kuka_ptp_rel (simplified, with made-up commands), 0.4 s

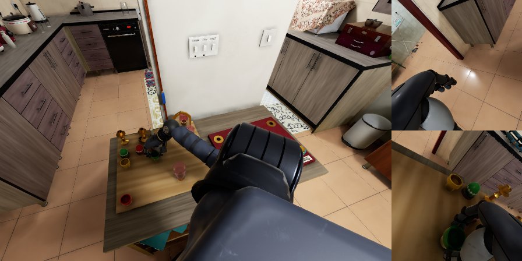R joints 2 26 11 90 47 -67 -38, 494 -375 44, 0 0 -100, 91 42 0, 39, tips 15 19 125, 24 73 126, 7 74 125, -10 40 66, -21 39 60. L joints 60 92 -67 141 52 -69 69, 400 340 297, 0 0 -100, -98 -20 0, 96, tips 15 12 123, 21 -106 124, 4 -106 125, -13 -107 122, -28 -104 102. Torso joints 815. Base. Head -61 47. Camera 88 -70 726, 33 -60 -73, -88 -48 0

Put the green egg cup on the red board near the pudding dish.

R: PTP_REL {A1 0.00, A2 0.16, A3 0.06, A4 0.54, A5 -0.01, A6 -0.43, A7 0.41}
R: GRIP(21.7)
R: SET_thumb({thumb_x 0.9, thumb_y 7.9, thumb_z -0.9})
R: SET_index({index_x -0.8, index_y -5.2, index_z -1.8})
R: SET_middle({middle_x -0.5, middle_y -5.6, middle_z -1.2})
R: SET_ring({ring_x 0.0, ring_y 0.0, ring_z -4.1})
R: SET_little({little_x 1.0, little_y 0.5, little_z -4.8})
L: PTP_REL {A1 -0.02, A2 0.05, A3 -0.02, A4 0.00, A5 -0.01, A6 0.07, A7 -0.01}
